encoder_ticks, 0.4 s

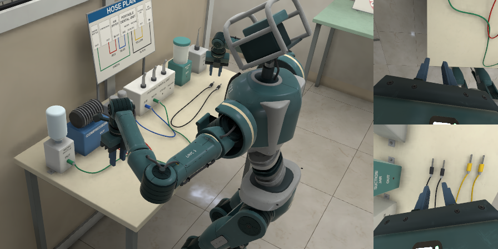R joints 43 70 -41 89 59 -89 74, 467 -522 908, 13 -25 -96, -88 -47 0, 31. L joints 127 89 -118 125 -86 93 -154, 342 375 1013, 8 -2 -100, -17 -99 1, 31. Torso joints 397. Base. Camera -397 1269 1977, 40 -72 -57, -84 -53 8
2538,2840,1580,3061,2724,1033,2889,31,3497,3062,710,3469,1074,3108,296,31,397,0,0,2048

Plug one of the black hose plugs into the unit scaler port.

2580,2737,1560,2908,2616,1020,2997,31,3514,3125,748,3468,1085,3195,231,31,397,0,0,2048
